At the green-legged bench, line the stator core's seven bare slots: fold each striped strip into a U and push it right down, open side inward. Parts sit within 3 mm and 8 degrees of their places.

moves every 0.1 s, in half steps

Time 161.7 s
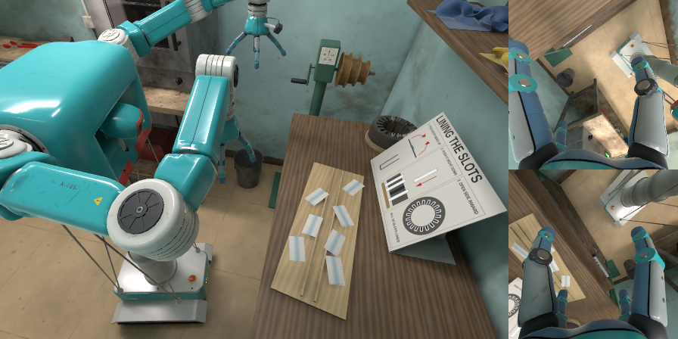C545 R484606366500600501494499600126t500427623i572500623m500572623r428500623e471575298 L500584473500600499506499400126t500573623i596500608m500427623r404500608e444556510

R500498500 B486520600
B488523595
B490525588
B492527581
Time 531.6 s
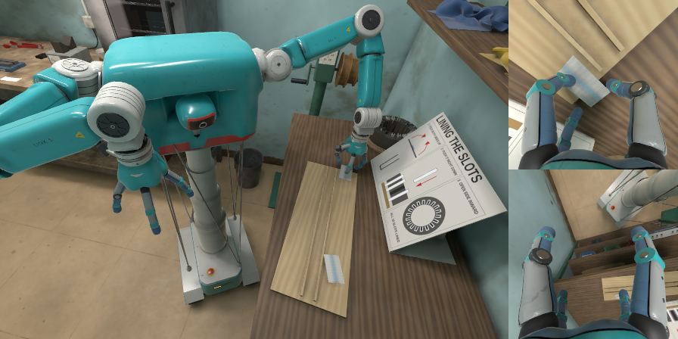C545 R451606329500600500595500531126t500427623i572500623m500572623r428500623e382575324 L599669426498600494406500534053t500533623i541500623m500467623r401500606e589558471

L507518514481502507500
L502522507482502506500
L500520503489500504500
L500514500
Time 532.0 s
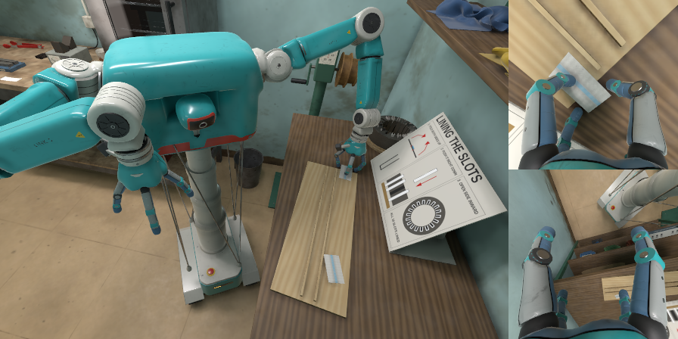C545 R451606329500600500595500531126t500427623i572500623m500572623r428500623e382575324 L600674427494599484406500535053t500533623i541500623m500467623r401500606e589559472

L499508502
hold
hold
Lt500491500m500506500
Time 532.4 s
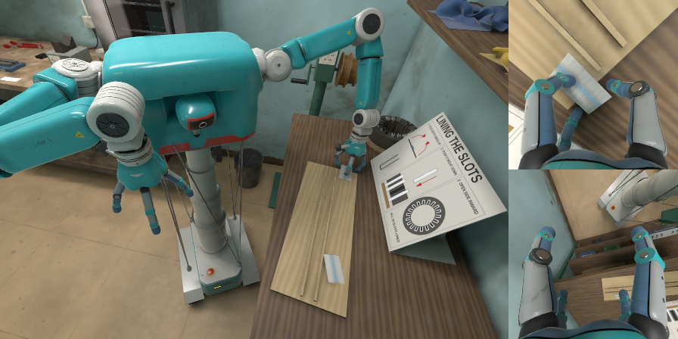C545 R451606329501600500595500531126t500427623i572500623m500572623r428500623e382575324 L600674427494598483406500535053t500533623i541500622m500467623r401500606e590560471

Lt500491501m500505501
Lt500490500m500506500
Lt500490499m500506500
Lt500488498m500507499
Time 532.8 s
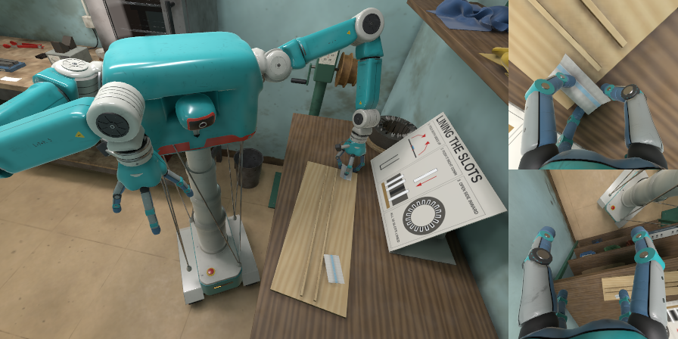C545 R451606329501600500595500531126t500427623i572500623m500572623r428500623e382575324 L600674427494598483406501534038t500524624i541500622m500472624r401500606e589560471

Lt500488497m500507499
Lm500507499
Lt500499499m500507499
Lt500508501m500507499
